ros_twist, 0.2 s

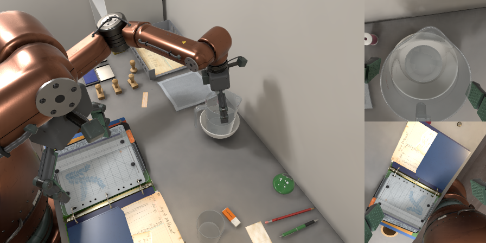R 505 74 403, 0 0 -100, 0 -100 0, 138. L 683 547 145, 16 7 -99, 37 -93 0, 138. Camera 779 -123 870, -22 59 -77, 94 33 -1

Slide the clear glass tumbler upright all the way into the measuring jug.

right_twist: {linear: {x: 0.000, y: 0.000, z: 0.000}, angular: {x: 0.00, y: 0.00, z: 0.00}}
right_gripper: {position: 0.138}
left_twist: {linear: {x: -0.002, y: -0.005, z: 0.061}, angular: {x: 0.00, y: 0.00, z: 0.00}}
left_gripper: {position: 0.138}
